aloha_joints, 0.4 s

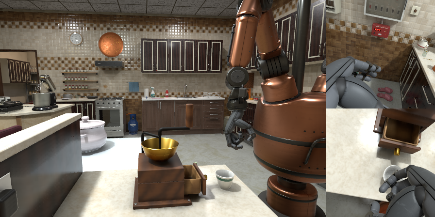R joints 30 30 -27 122 61 11 16, 323 -447 1074, 53 45 -72, -34 -66 -67, 10, tips 15 23 90, 15 56 91, 5 36 62, -9 34 55. L joints -16 6 -6 141 -6 -21 55, 447 55 1346, 32 -78 -54, -90 -43 9, 81, tips 13 10 103, 18 -89 104, 3 -89 105, -11 -90 102. Torso joints 359. Camera 850 -760 1264, -99 10 -13, 10 99 0
[-0.282, 0.097, -0.108, 2.453, -0.108, -0.361, 0.967, 1.00, 0.013, 0.010, 0.103, 0.018, -0.089, 0.104, 0.003, -0.089, 0.105, -0.011, -0.090, 0.102, 0.520, 0.527, -0.473, 2.128, 1.064, 0.188, 0.275, 0.13, 0.015, 0.023, 0.090, 0.015, 0.056, 0.091, 0.005, 0.036, 0.062, -0.009, 0.034, 0.055, 0.359]

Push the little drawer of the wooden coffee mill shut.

[-0.280, 0.098, -0.108, 2.452, -0.113, -0.360, 0.971, 1.00, 0.013, 0.010, 0.103, 0.018, -0.089, 0.104, 0.003, -0.089, 0.105, -0.011, -0.090, 0.102, 0.136, 0.761, -0.884, 2.074, 0.995, 0.268, 0.751, 0.13, 0.015, 0.023, 0.090, 0.014, 0.056, 0.091, 0.005, 0.036, 0.061, -0.009, 0.034, 0.055, 0.359]
